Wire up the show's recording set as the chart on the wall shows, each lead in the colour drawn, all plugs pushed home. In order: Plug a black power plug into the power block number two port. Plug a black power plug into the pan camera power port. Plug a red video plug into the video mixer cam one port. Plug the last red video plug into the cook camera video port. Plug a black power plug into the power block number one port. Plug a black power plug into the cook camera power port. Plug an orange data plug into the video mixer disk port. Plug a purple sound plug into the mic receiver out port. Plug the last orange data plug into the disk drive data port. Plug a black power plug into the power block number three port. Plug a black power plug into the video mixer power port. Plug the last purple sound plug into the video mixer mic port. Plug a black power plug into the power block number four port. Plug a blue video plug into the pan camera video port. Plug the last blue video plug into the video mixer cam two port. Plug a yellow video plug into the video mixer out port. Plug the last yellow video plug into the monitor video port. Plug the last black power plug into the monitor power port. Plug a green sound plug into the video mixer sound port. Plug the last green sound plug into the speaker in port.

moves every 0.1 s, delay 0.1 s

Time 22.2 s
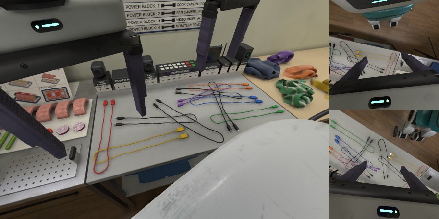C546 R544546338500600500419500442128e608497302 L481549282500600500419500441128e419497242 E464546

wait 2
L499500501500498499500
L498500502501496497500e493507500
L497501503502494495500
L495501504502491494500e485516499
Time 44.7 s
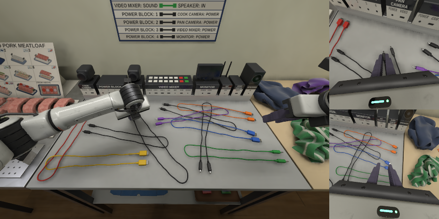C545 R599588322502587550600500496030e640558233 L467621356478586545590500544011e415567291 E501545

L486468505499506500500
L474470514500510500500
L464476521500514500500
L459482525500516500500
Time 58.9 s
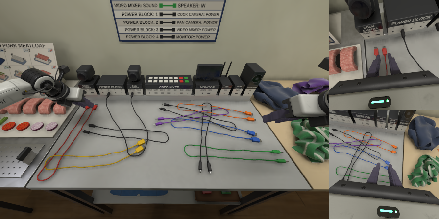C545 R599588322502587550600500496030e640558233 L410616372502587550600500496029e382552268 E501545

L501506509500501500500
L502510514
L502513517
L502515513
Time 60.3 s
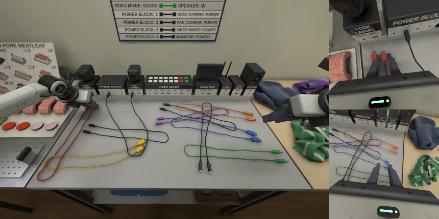C545 R599588322502587550600500496030e640558233 L411626379503587550600500495029e388556275 E501545

hold
hold
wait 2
L500493498
L500485496
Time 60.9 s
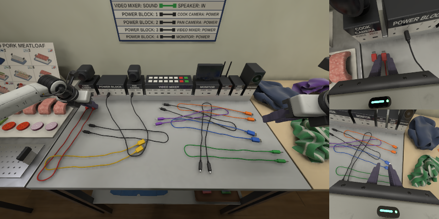C545 R599588322502587550600500496030e640558233 L411626379503587550600500495019e388556274 E501545

L502474493
L507468492
L520467495
L535471498
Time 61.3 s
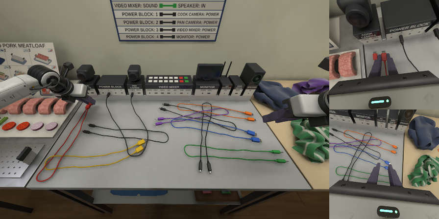C545 R599588322502587550600500496030e640558233 L413614376502586550600500495019e385552272 E501545

L545476500
L551482501500499500500e517494521
L554490501e521494524
L556496501500499500500e525500524
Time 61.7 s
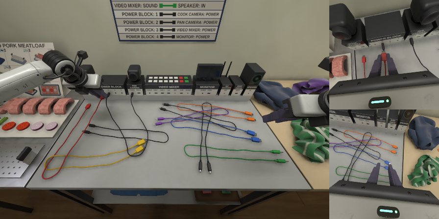C545 R599588322502587550600500496030e640558233 L433604376502586550600500496019e389549278 E501545

L557499502e529501525
L557500502e532501525
L557500501500499500500
L557500501
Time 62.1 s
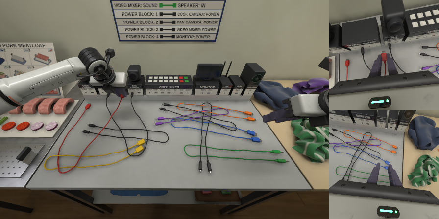C545 R599588322502587550600500496030e640558233 L458603377501587550600500497019e402549289 E501545

L557500502
L556501501
L553501502
L547504504500499500500
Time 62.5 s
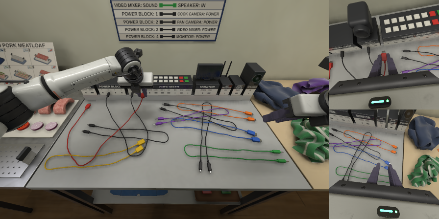C545 R599588322502587550600500496030e640558234 L483604377501587550600500498019e420550298 E501545

L532511509
L517517512
L505517511
L501512509
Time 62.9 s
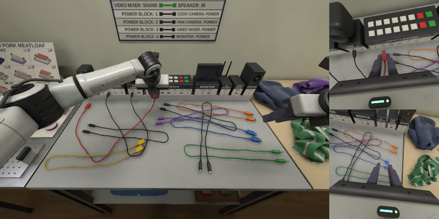C545 R599588322502587550600500496030e639558234 L495608380500587549600501499019e435551301 E501545

L500506505
hold
L499500500
hold
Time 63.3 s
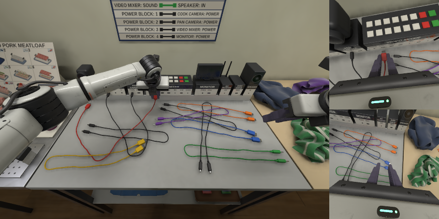C545 R599588322502587550600500496030e640558234 L495611382500587550600500498019e437552301 E501545

hold
hold
L500501505
L500503510
L500502511
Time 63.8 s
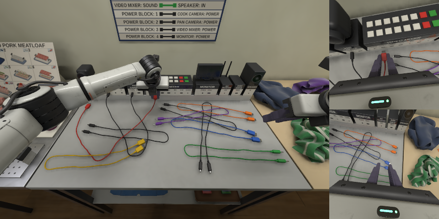C545 R599588322502587550600500496030e640558234 L495612383500587550600500499019e437552301 E501545

L500500510
L500499509
L500501509
L500501511
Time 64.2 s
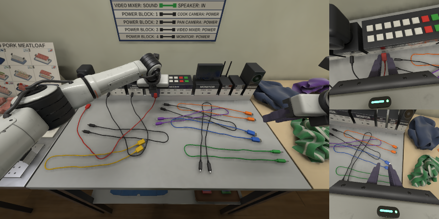C545 R599588322502587550600500496030e640558234 L495612387501587549600500498019e441552302 E501545

L499501512
L499501511
L499501507
L499501503
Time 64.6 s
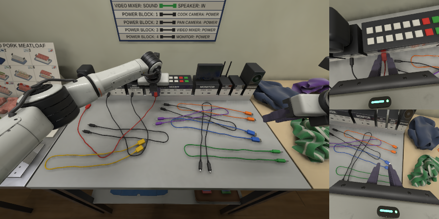C545 R599587322502587550600500496030e640559234 L496612389500588548600500499019e444552302 E501545

L499501499502500499500
L499501498
hold
hold
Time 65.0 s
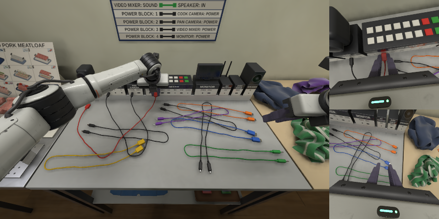C545 R599588322502587550600500496030e640558233 L496612388501587550600499499019e441552302 E501545

L499500498500500501510
L499500498500500501509
hold
L500500498
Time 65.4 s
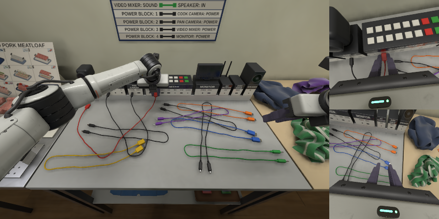C545 R599588322502587550600500496030e640558233 L495612388501586550600500498025e441552301 E501545

L500500499
L500495495
L499488490
L497480485
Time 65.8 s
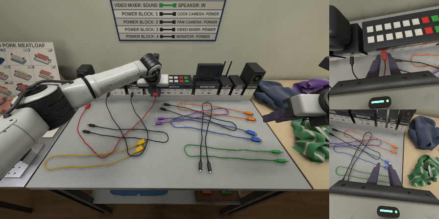C545 R599588322502587550600500496030e640558233 L495611387500586550600500499028e440552302 E501545

L492477482499500500503
L477482484
L460489488500501500500
L447496491
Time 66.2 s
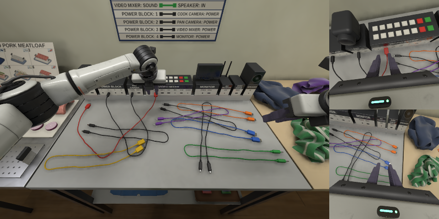C545 R599588322502587550600500496030e639558234 L490603380501586550600500498028e430549301 E501545

L441499492499502500500
L440500493
L440500493499501500500
L440500493499501500500
